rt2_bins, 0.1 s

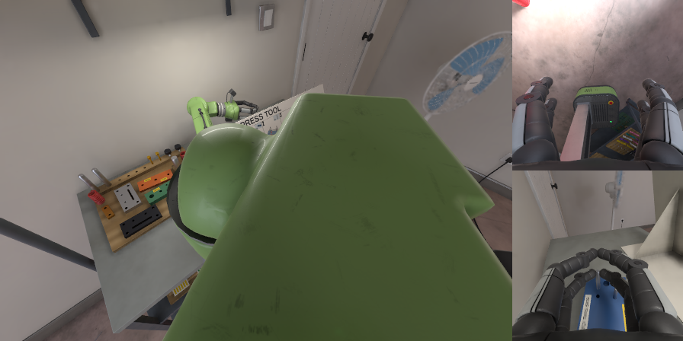R 141 -852 947, -82 -50 -27, -52 85 0, 0, tips 18 -6 146, 18 7 146, -18 10 147, -18 -10 147. L 47 570 811, 0 0 -100, 100 -9 0, 126, tips 18 74 147, 18 -74 147, -18 -74 147, -18 74 147. Base. Head -83 49. Camera 41 -79 1417, 8 -65 -75, -99 -12 0

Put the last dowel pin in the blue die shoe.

0 129 128 123 128 128 128 255 128 128 128 128 128 128 128 128 128 128 128 128 128 128 128 128 128 128 0 128 128 128 128 128 128 128 128 128 128 128 128 128 128 128 128 128
